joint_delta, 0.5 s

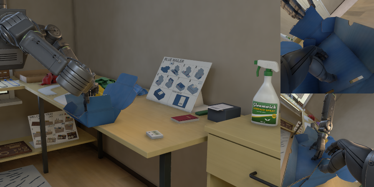R joints 31 57 -67 126 31 -26 21, 406 -68 135, 23 32 -92, 53 75 40, 41, tips 13 12 104, 18 66 105, 3 66 105, -10 66 102, -23 68 92. L joints 86 21 -140 85 -13 12 88, 461 49 14, 1 -1 -100, -8 100 -1, 60, tips 13 -2 104, 17 -75 105, 3 -75 105, -10 -76 102, -23 -76 91. Torso joints 796. Base. Camera -226 -1433 478, 55 81 -21, 83 -56 0

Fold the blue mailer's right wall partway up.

R488481511500479494511497t500503500i500500500m500500500r500500500l500500500 L492493496488500502501498t500498500i500500500m501501501r500500500l500499499 B500500500
